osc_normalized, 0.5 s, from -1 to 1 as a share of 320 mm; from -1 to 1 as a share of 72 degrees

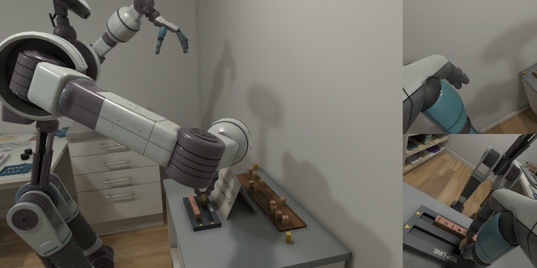R 494 -110 79, -5 1 -100, -100 6 5, 3, tips 22 42 153, 24 74 155, 9 55 79. L 480 462 584, 0 0 -100, -100 0 0, 119, tips 21 14 152, 30 -130 154, 6 -130 154. Base. Camera 278 -1092 619, 20 93 -30, 97 -22 -3

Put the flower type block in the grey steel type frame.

[0.000, 0.005, -0.074, 0.000, -0.007, 0.005, 1.00, 0.000, 0.000, 0.000, 0.000, 0.000, 0.000, 0.000, 0.000, 0.000, 0.000, 0.000, 0.000, 0.000, 0.000, 0.000, -1.00, 0.000, 0.000, 0.000, 0.000, 0.000, 0.000, 0.000, 0.000, 0.000, 0.000, 0.000, 0.000]
